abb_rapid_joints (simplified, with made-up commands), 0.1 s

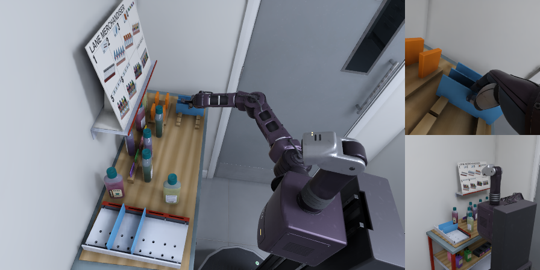R joints 93 67 -121 61 54 -48 106, 524 -610 64, 27 -7 -96, 15 -98 11, 0, tips 14 40 102, 18 50 107, 1 49 106, -11 51 102, -24 53 92. Torso joints 682. Base. Camera 303 380 954, 9 -68 -73, -96 -25 12
MoveAbsJ [92.6,66.7,-121.5,61.2,54.1,-48.4,106.1], v10, fine, tool0;
g_MoveTo 0.0;
Set_thumb [14.0,39.9,102.0];
Set_index [17.8,50.0,107.1];
Set_middle [0.8,49.2,106.3];
Set_ring [-10.7,51.3,102.5];
Set_little [-23.7,52.8,91.8];
Set_torso [682.3];
Set_base [0.0,0.0,0.0];

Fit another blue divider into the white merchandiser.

MoveAbsJ [95.9,68.2,-120.3,62.9,54.2,-51.7,103.3], v150, fine, tool0;
Set_thumb [14.0,47.7,99.0];
Set_index [16.8,35.7,102.3];
Set_middle [4.0,42.2,102.8];
Set_ring [-10.7,49.3,101.5];
Set_little [-22.9,51.2,91.7];
Set_base [0.0,-0.1,0.0];
